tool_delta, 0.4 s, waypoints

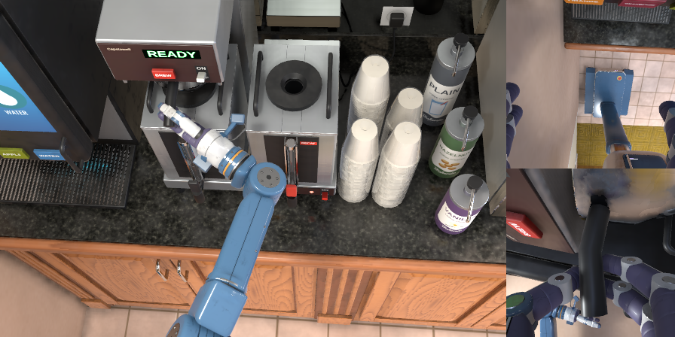R -241 989 572, -77 -17 62, 0 96 26, 9, tips 0 -13 144, 12 17 146, -12 9 144. L -776 1025 472, 0 100 0, 100 0 -8, 126, tips 0 75 145, 12 -74 147, -12 -74 147. Camera 1513, -7 91 41, 100 8 0

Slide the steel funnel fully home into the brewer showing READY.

R509503497500501500501t500498500i500502500m500502500 L501500500
